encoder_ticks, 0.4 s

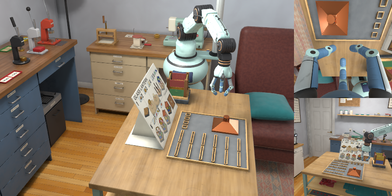R joints -25 47 57 -4 67 146, 604 271 1025, 8 0 -100, -50 -87 -4, 40, tips 0 -29 147, 24 14 147, -24 14 147. Torso joints 306. Base. Camera 2115 244 1780, -85 -21 -48, -24 97 0
1766,2583,2699,1998,2808,3713,40,0,-29,147,24,14,147,-24,14,147,306,0,0,2048

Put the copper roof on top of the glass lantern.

1750,2723,2524,1937,2744,3755,41,0,-29,147,25,14,147,-25,14,147,306,0,0,2048
